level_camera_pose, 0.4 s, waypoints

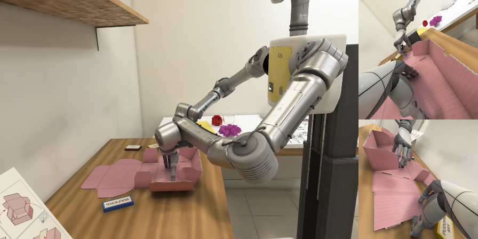R -69 481 1242, -10 98 -14, -67 -17 -73, 23, tips 15 23 123, 17 77 124, 7 47 80, -11 44 71. L -46 473 967, 2 100 4, 9 4 -99, 104, tips 8 13 132, 25 -113 135, 6 -114 135, -11 -114 131. Base. Camera 489, -1 25 97, 100 5 0
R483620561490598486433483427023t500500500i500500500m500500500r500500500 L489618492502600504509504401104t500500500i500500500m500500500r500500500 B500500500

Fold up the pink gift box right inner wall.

R483609558489598486433482428021t500502500i500499500 L489621491504600503510503400095t501494502m500511502
